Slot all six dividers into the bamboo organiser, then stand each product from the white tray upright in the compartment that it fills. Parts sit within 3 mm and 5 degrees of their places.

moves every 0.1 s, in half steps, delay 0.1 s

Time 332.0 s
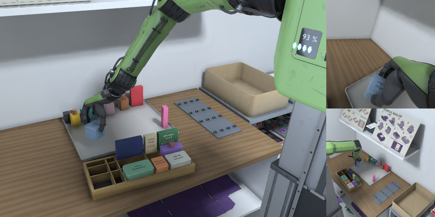C529 R443640475491598485415500553050t517512624i521577625m504577625r490540566e511533472

hold
hold
R498496480502502502500
R496494458503504504500
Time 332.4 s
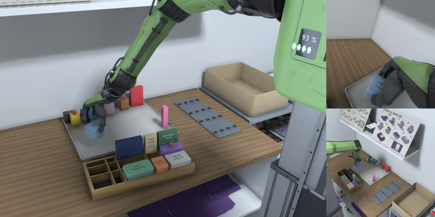C529 R443640475491598485415500553050t517512624i521577625m504577625r490540566e511533472

R499490431505506505500
R505488411507510507500
R516484403508516509500
R526482403506520509500
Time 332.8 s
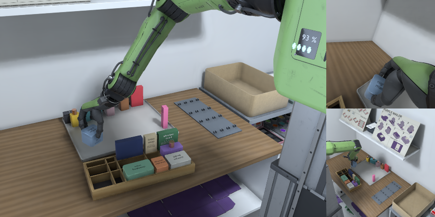C529 R442638462487599489418495557050t517512624i521577625m504577625r490540566e511534471

R533480408504526507500
R536478411503530506500
R536476413500532502500
R534476416500534498500
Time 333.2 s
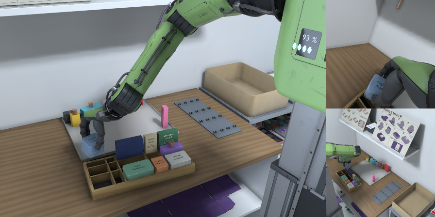C529 R449634443480598496430489571050t517512624i521577625m504577625r490540566e518546470

R533476420497536494500
R530478427495536493500
R524482444495528493500
R517486464497518494500
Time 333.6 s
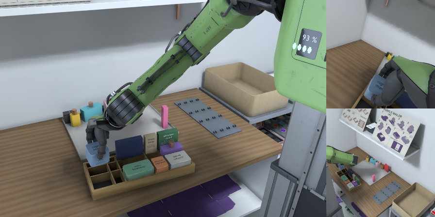C529 R456629426482598499450492586050t517512624i521577625m504577625r490540566e524564460

R509492482499508496500
hold
hold
hold
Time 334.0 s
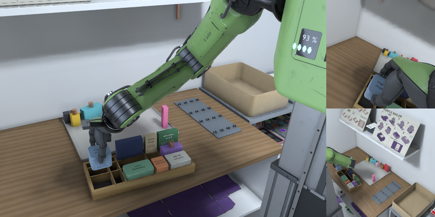C529 R458627421485599499457494590050t517512624i521577625m504577625r490540566e524570455

R502502500
R502510500e500510500
R500526500e500526500
R500542500e500540498
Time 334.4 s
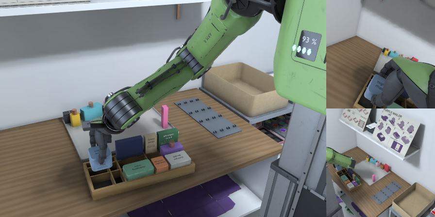C529 R458629422485599499457494590050t517512624i521577625m504577625r490540566e525570455

R500550498e502548498
R502554498e502550498
R502548498e502548498
R502534498e498542500
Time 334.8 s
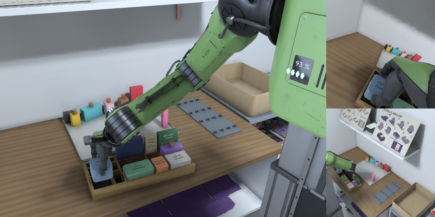C529 R458639422485599498457495590050t517512624i521577625m504577625r490540566e525580455

R500516498
R500504500
hold
hold
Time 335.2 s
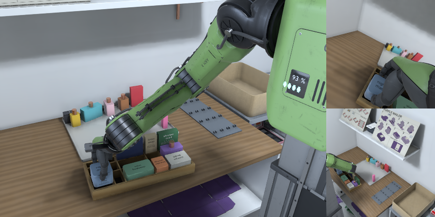C529 R458643422485599499457494590050t517512624i521577625m504577625r490540566e525586455

hold
R500502500
R500502500500502500500
hold
R500500500
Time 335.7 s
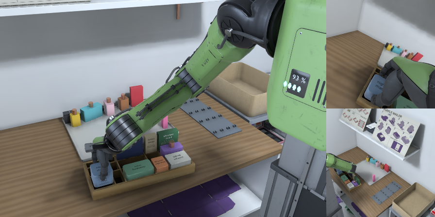C529 R458643422485599499458495590050t517512624i521577625m504577625r490540566e525585455

hold
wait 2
R500506500e500506500
R500514500e500514500
R502516500e500516500
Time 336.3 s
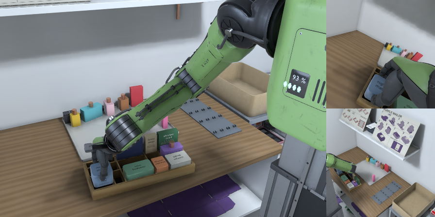C529 R458644422485599499458495591050t517512624i521577625m504577625r490540566e525586455

hold
hold
hold
hold
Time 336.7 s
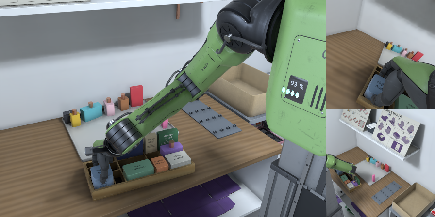C529 R458646422485599499458495591050t517512624i521577625m504577625r490540566e525588455

hold
R500506500e500508500
R500518500e500520500
R500530498e500532500
R500530498e500532500
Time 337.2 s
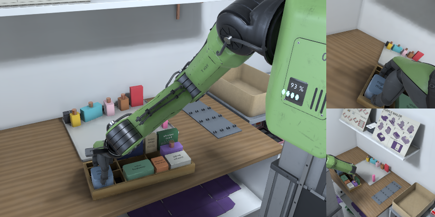C529 R458647422485599499458494591050t517512624i521577625m504577625r490540566e525590455

R500516498e500520500
hold
hold
hold
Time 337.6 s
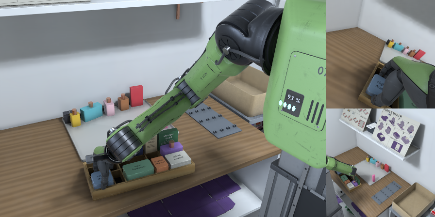C529 R458651422485599499458494591050t517511624i521577625m504577625r490540566e525594455

hold
Rt499494500i500507500m500505500
R502500500t498491499
Rt498490499i499507500m500506500
Rt499496500i500505500m500506500
Rt500503500
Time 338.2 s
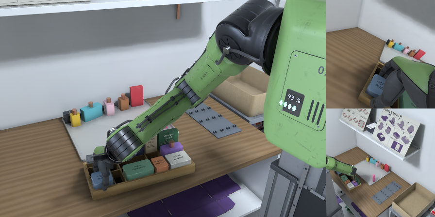C529 R458651422485599499458495591063t515504624i521583625m504581625r490540566e525594455

Rt500506501i500501500
hold
Rt500503500
hold
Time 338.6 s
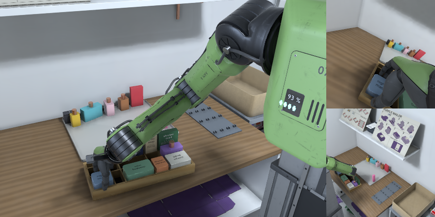C529 R458651422485599499458495591063t515508624i521586625m504586625r490540566e525594455

Rt500501500
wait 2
R500496500
R500482500e500482500
R500466500e500464500
R500454500e500454500
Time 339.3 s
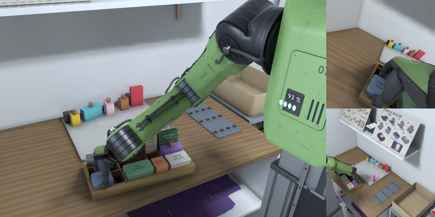C529 R458650422485599499458494591062t515509624i521586625m504586625r490540566e525593455

R500454500e500454500
R500462500e500460500
R500478500e500476500
hold
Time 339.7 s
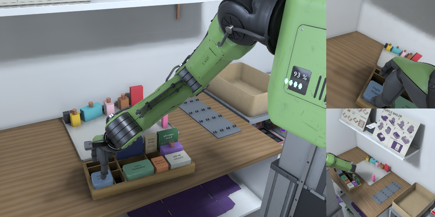C529 R458641422485599499458494591062t515509624i521586625m504586625r490540566e525583455

R500500500
hold
hold
hold
B503500494
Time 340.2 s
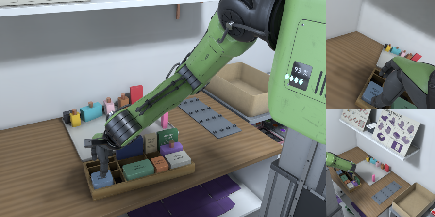C529 R458640422485599499458495591062t515509624i521586625m504586625r490540566e525582455

B510500480
R500500500 B519499462
R498502500 B527499448
R498502500 B531499442
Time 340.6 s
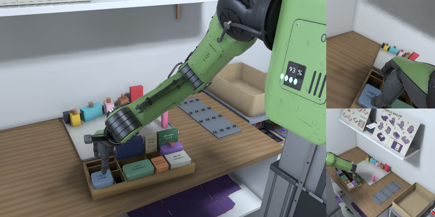C529 R459640427484599500464494593062t515509624i521586625m504586625r490540566e527582456

B531499443
B527499449
B519500463
B509500482
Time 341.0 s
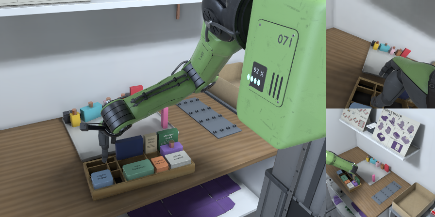C529 R458640441485599503480494598062t515509624i521586625m504586625r490540566e530582458

R502498500
hold
hold
hold
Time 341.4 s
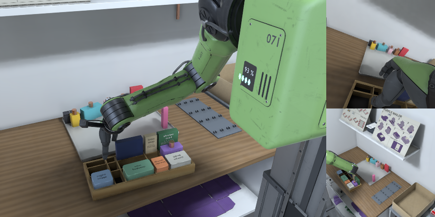C529 R458640443485599503482494598062t515509624i521586625m504586625r490540566e531582458

R498500498
hold
hold
R484500513502502502500t500502500i503498500m503498500
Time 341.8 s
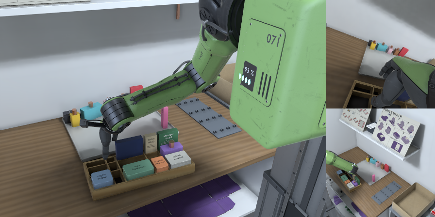C529 R458640443485599503483494598062t515509624i521586625m504586625r490540566e531582458

R463502530505506503500t500511500i503490500m503489500
R437500551507512507500t500512500i502488500m502488500
R418496569510516508500t500511500i501488500m500488500
R411490585510520510500t500500499i500499500m500499500
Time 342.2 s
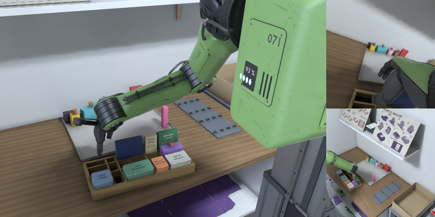C529 R451640449483598507487491599046t515517625i524578625m507578625r490540566e526583457

R412482593510522510500t500505499i500497500m500497499r500500499
R416474600510524510500t500503500i500496500m500496500r500500501
R423466605508526511500t500503500i500495500r500500501
R432462609509528513500t500502500i500497500r500500501
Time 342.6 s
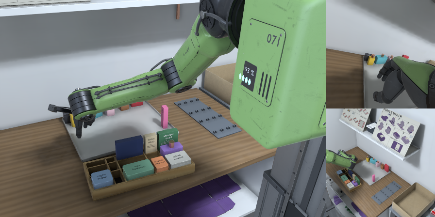C529 R432637468478596517504484599035t515522624i524572625m506572625r490540565e512581454

R443456615507530513500t500505499i500497499m500498499r500500499
R456452617504532511500t500501500i500499500m500499500r500500499
R470448618502534512500t500503500i500498500m500497500
R485450613498536511500t500499501i500501501m500500501r500500501
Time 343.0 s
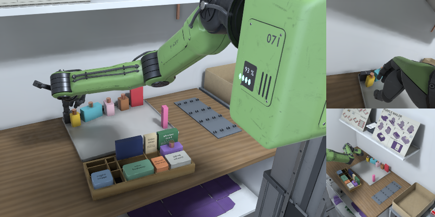C529 R419629492475593525526482595027t515526624i524568625m506568625r490540566e497576452

R503454607496536511500m500501500
R519460598494536509500i500501500
R532466590492536510500
R541478572488534511500
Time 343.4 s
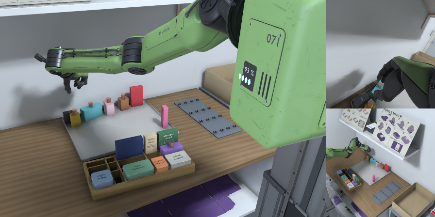C529 R418620515475593528551488585028t515525624i524569626m506569625r490540566e485565451

R545486554487530509500
R541494533489522504500
R530498519493516504500
R516500507
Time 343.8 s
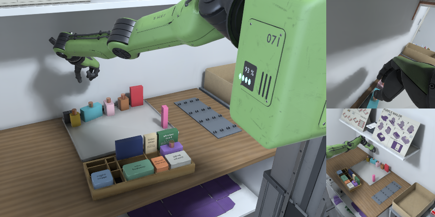C529 R426617527476594525569498573029t515525624i524569625m506569625r490540566e477554452

hold
hold
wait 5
R500502498
R500512498e500514500
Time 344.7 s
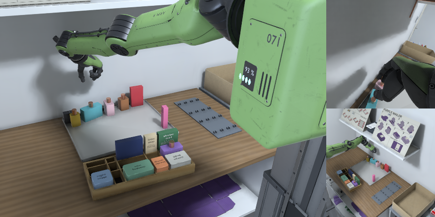C529 R428617528476594525571500570029t515525624i524569625m506569625r490540566e477553452

R500528498e500528500
R500544500e500540498
R500554500e500546498
R500552500e500546498
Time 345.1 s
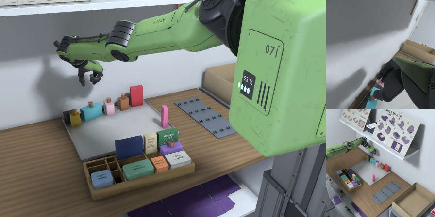C529 R428622527476594525571500570029t515525624i524569625m506569625r490540566e477558451

R500546500e500544500
R500544500e500544500
R500544500e500544500
R498546500e500544500
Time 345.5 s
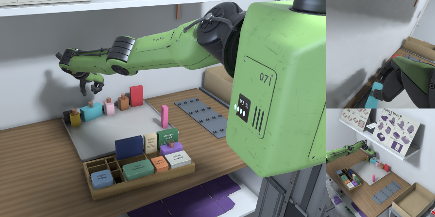C529 R428633527475594524571500571029t515525624i524569625m506569625r490540566e477568451

R498546500e500544500
R500542500e500544500
R500534500e500540502
R500520500e500528502
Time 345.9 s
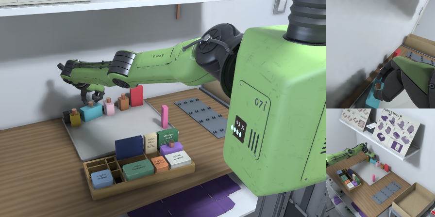C529 R428643527475594524571500571029t515525624i524569625m506569625r490540566e477578451

Re501510504
hold
hold
hold
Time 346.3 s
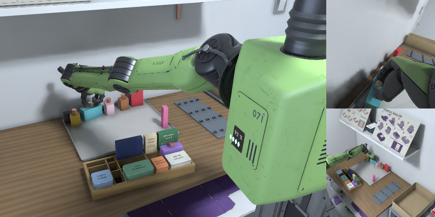C529 R428645528476594525571500570029t515525624i524569625m506569625r490540566e477581452

hold
Rt500506500i500495500m500495500
hold
Ri500495500
Rt500505500i500495500m500495500
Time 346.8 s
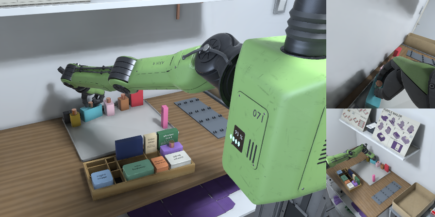C529 R428645528476594525571500570020t515530625i524564625m506565625r490540566e477581452

Rt500504500i500495500m500495500
Rt500504500i500495500
Rt500499500i500500499m500495500
Rt500502499i500498499m500499500
R498500498t500508498i499495499m500498499r500500499
Rt501516495i499493498m500497498r500500497
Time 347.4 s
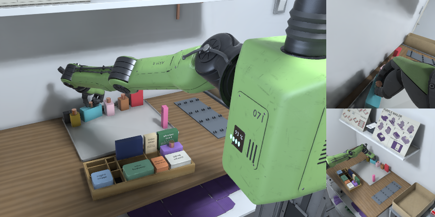C529 R428645528476594525571500570014t515531625i524561625m506559625r490540566e477581452

Rt501519494i498491497m500494497
R502500500t502517494r500500497
Rt502514496i498492498r500500497
Rt502511497i499494498m499495498
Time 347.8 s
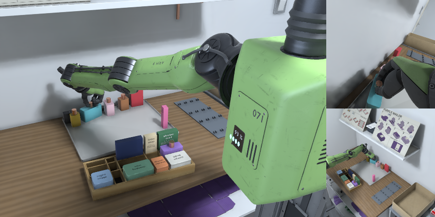C529 R428645527476594525571500570011t514534624i524560625m507560625r490540563e477582452

Rr500500497
Ri499493498r500500497
hold
R500498500r500501497
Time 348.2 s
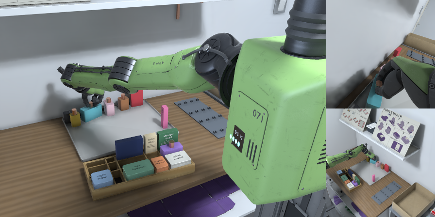C529 R428645527476594525571500570011t515534624i524561625m506560625r490540560e477582452

R500488500e500488500
R500472500e500472500
R502454500t503512497r500501499e500456500
R502444498t503514496i498492498m500495498e500450502
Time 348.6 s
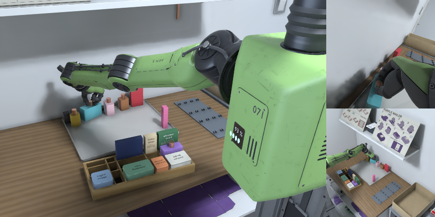C529 R428643528476594524571500570011t514534624i524561626m506560625r490541557e477579452

R502436498500500500500t503515495i498491497m500494497r500501499e500448502
R502442498t503516495i498490497m500493497r500501499e500450502
R502448500e500452500
R499454496e500454500
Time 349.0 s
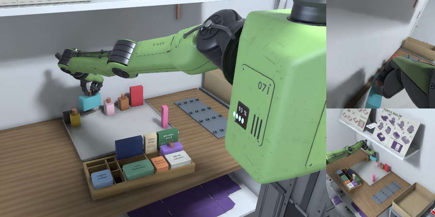C529 R428631528477594524571500570011t515534624i524561626m506560625r490542556e477568452

R499450496e500454500
R502452498e500454500
R502456500e500454500
R502468498e500460498
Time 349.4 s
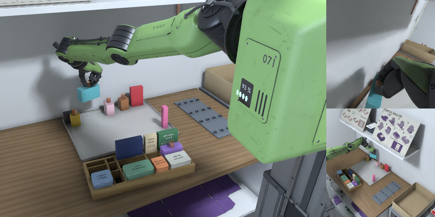C529 R428621528477594524571500570011t515534624i524561626m506560625r490543556e477558452

R502484500
hold
R500498500
hold
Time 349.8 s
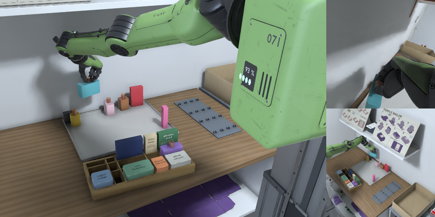C529 R428617527476594524571500570011t515534624i524561626m506560625r490543556e477553452

hold
R502496500
B500500493
B500500478
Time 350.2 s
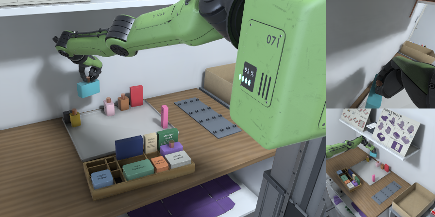C529 R428617528476594524571500570011t515534624i524561626m506560625r490543556e477553452

R502498502 B500500459
B500500446
R507498505 B500500445
B500500454
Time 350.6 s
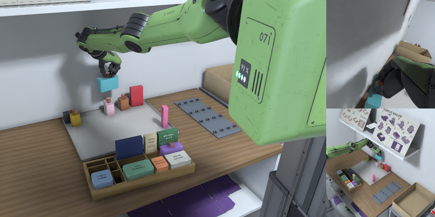C529 R449617544480594527579500561011t515534624i524561626m506560625r490543556e486553460

R499496496 B500500472
R495496493 B498500490
R493498493 B491500501
B479500503
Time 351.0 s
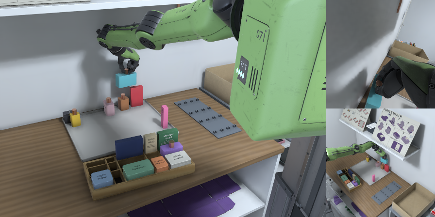C529 R463617552481594528583500555011t515534624i524561626m506559625r490543556e496553468

B466500502
R511494502 B456500501
B447500501
B441500501
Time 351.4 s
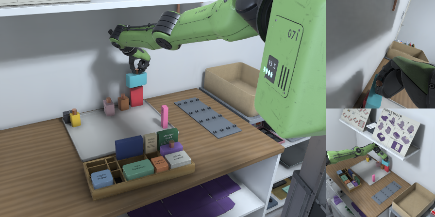C529 R478617554481594529583500555011t515534624i524561626m506560625r490543556e508553470

B436500500
B433500500
B433500500
B435500500
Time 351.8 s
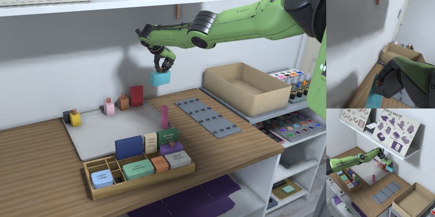C529 R504617559481594529583500555011t515534624i524561626m506560625r490543556e534553474

B439500500
B445500500
B454500500
B465500499
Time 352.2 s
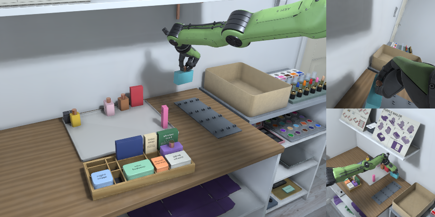C529 R529617564481594529583500555011t515534624i524561626m506560625r490543556e560553479

B476500499
B487500500
B496500504
Rt504515495i498489496 B500500515
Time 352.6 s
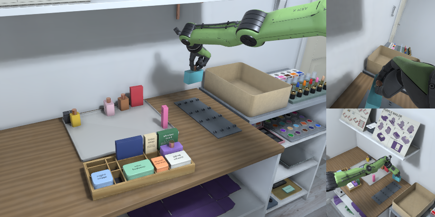C529 R538617565481594528583500555011t515534624i524561626m506560625r490543556e571553481

B501500530
R497498496 B500500545
R499496494 B500500557
B500500566
